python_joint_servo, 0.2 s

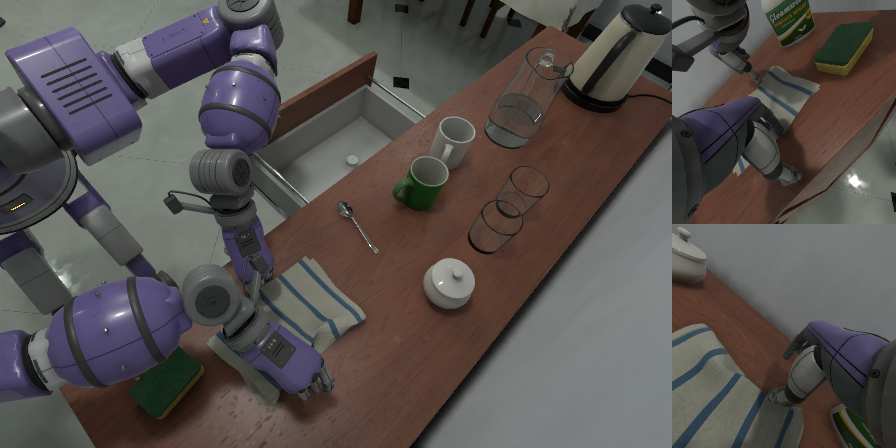R joints 127 -8 -92 65 -136 67 -108, 650 192 883, 24 5 -97, 95 20 25, 36, tips 15 12 124, 15 82 126, 6 43 74, -10 40 66. L joints -2 110 35 133 78 -55 48, 440 233 861, -14 4 -99, -96 25 15, 44, tips 15 -6 125, 15 -88 125, 6 -43 74, -10 -40 66. Torso joints 281. Camera 728 101 1545, -32 41 -85, 70 71 8
right.servo_j([2.212, -0.140, -1.611, 1.134, -2.369, 1.163, -1.883])
right.gripper.move(0.036)
right.move_thumb(0.015, 0.012, 0.124)
right.move_index(0.015, 0.082, 0.126)
right.move_middle(0.006, 0.043, 0.074)
right.move_ring(-0.010, 0.040, 0.066)
left.servo_j([-0.031, 1.928, 0.617, 2.326, 1.364, -0.968, 0.846])
left.gripper.move(0.044)
left.move_thumb(0.015, -0.006, 0.125)
left.move_index(0.015, -0.088, 0.125)
left.move_middle(0.006, -0.043, 0.074)
left.move_ring(-0.010, -0.040, 0.066)
torso.move(0.281)

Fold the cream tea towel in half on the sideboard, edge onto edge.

right.servo_j([2.231, -0.230, -1.600, 1.049, -2.350, 1.179, -1.894])
right.move_thumb(0.015, 0.011, 0.125)
left.servo_j([-0.035, 1.931, 0.616, 2.323, 1.366, -0.967, 0.844])
left.gripper.move(0.043)
left.move_index(0.015, -0.087, 0.125)
